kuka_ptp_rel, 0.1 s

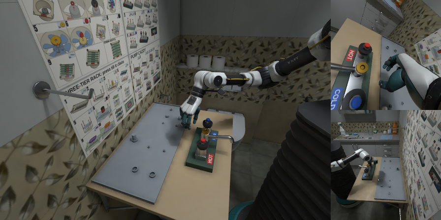R joints -1 45 108 61 -68 -26, 424 -356 134, 0 0 -100, 80 61 0, 38, tips 15 20 124, 23 73 125, 6 73 125, -10 40 66, -21 39 60. Torso joints 412. Base. Camera 641 253 638, -13 -83 -55, -98 17 -3

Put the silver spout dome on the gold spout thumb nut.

PTP_REL {A1 1.78, A2 1.20, A3 -5.83, A4 4.47, A5 -0.15, A6 -6.70}
GRIP(37.9)
